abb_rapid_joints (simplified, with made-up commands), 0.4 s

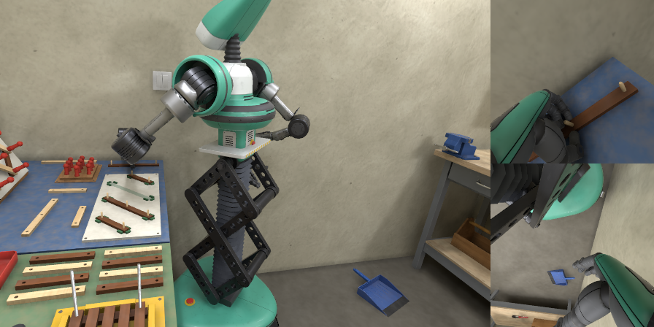R joints -55 10 0 132 0 -109 0, -55 -262 -18, -94 -18 -28, 29 -4 -95, 96, tips 15 -12 123, 21 106 124, 4 106 125, -13 107 122, -28 104 102. L joints 39 32 -60 90 47 -47 -2, 489 36 -4, 2 -1 -100, -65 76 -2, 8, tips 17 -29 107, 18 -62 108, 7 -44 74, -9 -40 66, -21 -39 59. Torso joints 317. Base. Camera -528 1099 557, 36 -87 -34, -91 -41 9
T_ROB_R: MoveAbsJ [-55.1,10.5,-0.2,131.6,0.0,-109.3,-0.1], v10, fine, tool0;
T_ROB_R: g_MoveTo 96.0;
T_ROB_R: Set_thumb [15.0,-12.0,123.1];
T_ROB_R: Set_index [21.1,105.7,124.2];
T_ROB_R: Set_middle [4.0,106.4,125.3];
T_ROB_R: Set_ring [-12.5,106.7,121.6];
T_ROB_R: Set_little [-28.1,104.4,102.2];
T_ROB_L: MoveAbsJ [39.0,31.5,-59.9,89.6,46.9,-47.1,-2.3], v10, fine, tool0;
T_ROB_L: g_MoveTo 8.4;
T_ROB_L: Set_thumb [17.4,-29.3,106.7];
T_ROB_L: Set_index [17.8,-61.7,108.0];
T_ROB_L: Set_middle [6.6,-43.6,73.8];
T_ROB_L: Set_ring [-9.5,-39.8,65.7];
T_ROB_L: Set_little [-21.5,-38.9,59.4];
Set_torso [317.2];
Set_base [0.0,0.0,0.0];

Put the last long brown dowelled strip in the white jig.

T_ROB_R: Set_thumb [14.9,-12.0,123.1];
T_ROB_R: Set_index [21.1,105.6,124.3];
T_ROB_R: Set_middle [3.9,106.3,125.3];
T_ROB_R: Set_ring [-12.6,106.7,121.6];
T_ROB_L: MoveAbsJ [39.2,31.8,-59.7,90.5,47.0,-47.8,-1.9], v20, fine, tool0;
T_ROB_L: g_MoveTo 4.5;
T_ROB_L: Set_thumb [17.4,-31.8,105.5];
T_ROB_L: Set_index [17.8,-58.7,106.9];
T_ROB_L: Set_middle [6.7,-43.7,69.8];
T_ROB_L: Set_ring [-9.5,-40.4,61.6];
T_ROB_L: Set_little [-20.5,-38.9,56.4];
Set_base [0.1,0.0,0.0];
